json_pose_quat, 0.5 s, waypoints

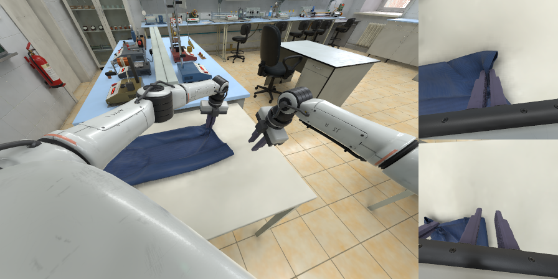R 571 93 901, 17 25 -95, -69 -66 -30, 29. L 636 356 827, 1 21 -98, 68 -72 -14, 8. Base. Head 32 46. Camera 138 43 1336, 59 37 -72, 53 -85 0
{"right": {"position": [0.571, 0.093, 0.901], "rotation": [0.151, -0.910, 0.384, -0.027], "gripper": 0.029}, "left": {"position": [0.636, 0.356, 0.827], "rotation": [0.095, -0.925, -0.365, -0.042], "gripper": 0.008}, "base": [0.000, 0.000, 0.000], "head": [0.558, 0.801]}

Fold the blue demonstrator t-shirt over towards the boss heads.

{"right": {"rotation": [0.151, -0.910, 0.385, -0.027]}, "left": {"position": [0.634, 0.359, 0.848], "rotation": [0.058, -0.918, -0.388, -0.051]}}
